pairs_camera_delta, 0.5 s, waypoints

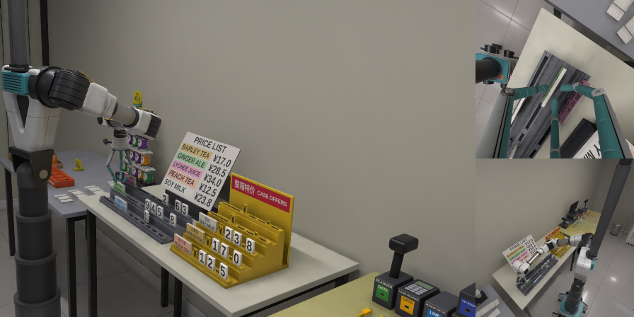R -546 97 2237, -6 97 24, 78 -11 62, 28, tips 0 -20 200, 18 10 200, -17 11 200. Base. Camera 774, 6 -97 -24

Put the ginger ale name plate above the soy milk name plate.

position x=+0 y=+27 z=+6 grip=-4 thumb thumb_x=+0 thumb_y=+3 thumb_z=+0 index index_x=-3 index_y=-2 index_z=+0 middle middle_x=+2 middle_y=-2 middle_z=+0 | base forward=+0 left=+0 turn_left=+0.0
